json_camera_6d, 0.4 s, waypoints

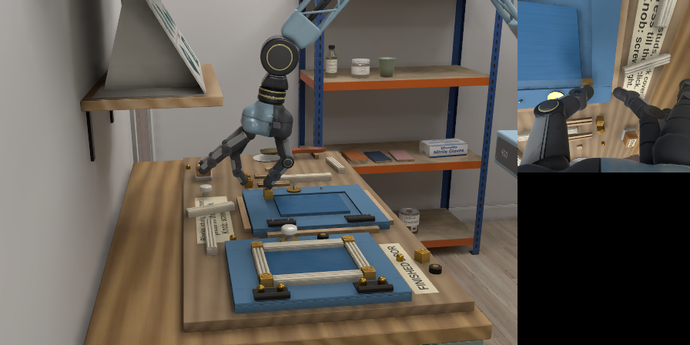R -5 11 1391, -18 94 29, -98 -13 -16, 34, tips 0 -30 176, 30 124 157, 0 27 178, -30 119 162. Base. Camera 507, -1 -95 -30
{"arm": {"position": [-0.005, 0.011, 1.391], "rotation": [0.116, 0.308, -0.944, -0.978, -0.132, -0.163], "gripper": 0.034, "thumb": [0.000, -0.030, 0.176], "index": [0.030, 0.124, 0.157], "middle": [0.000, 0.027, 0.178], "ring": [-0.030, 0.119, 0.162]}, "base": [0.000, 0.000, 0.000]}

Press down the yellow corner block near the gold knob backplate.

{"arm": {"position": [-0.003, 0.027, 1.396], "rotation": [0.115, 0.288, -0.951, -0.976, -0.146, -0.163], "gripper": 0.034, "thumb": [0.000, -0.030, 0.176], "index": [0.030, 0.124, 0.157], "middle": [0.000, 0.028, 0.178], "ring": [-0.030, 0.124, 0.157]}, "base": [0.000, 0.000, 0.000]}
